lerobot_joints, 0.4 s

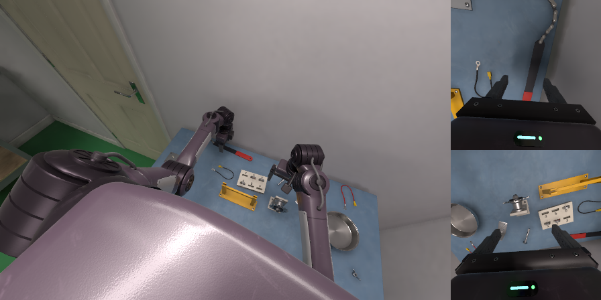R joints 8 -5 -27 99 -2 -109 30, 443 -28 190, 0 0 -100, 0 100 0, 110. L joints 25 8 9 58 -29 -83 -65, 563 316 67, -1 1 -100, 99 15 0, 75. Torso joints 945. Base. Camera 118 39 794, 48 29 -83, 52 -85 0
{"right_j1.pos": 8.3, "right_j2.pos": -5.0, "right_j3.pos": -26.9, "right_j4.pos": 99.2, "right_j5.pos": -2.4, "right_j6.pos": -108.8, "right_j7.pos": 29.6, "right_grip.pos": 100, "left_j1.pos": 25.1, "left_j2.pos": 8.4, "left_j3.pos": 9.4, "left_j4.pos": 58.0, "left_j5.pos": -28.5, "left_j6.pos": -83.4, "left_j7.pos": -65.2, "left_grip.pos": 68, "t1.pos": 945.0, "forward.pos": 0.0, "left.pos": 0.0, "turn_left.pos": 0.0}

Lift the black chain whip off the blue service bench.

{"right_j1.pos": 8.3, "right_j2.pos": -5.1, "right_j3.pos": -26.8, "right_j4.pos": 99.2, "right_j5.pos": -2.4, "right_j6.pos": -108.9, "right_j7.pos": 29.6, "right_grip.pos": 100, "left_j1.pos": 26.0, "left_j2.pos": 9.5, "left_j3.pos": 7.9, "left_j4.pos": 54.9, "left_j5.pos": -30.1, "left_j6.pos": -80.4, "left_j7.pos": -68.1, "left_grip.pos": 68, "t1.pos": 945.0, "forward.pos": 0.0, "left.pos": 0.2, "turn_left.pos": 0.0}
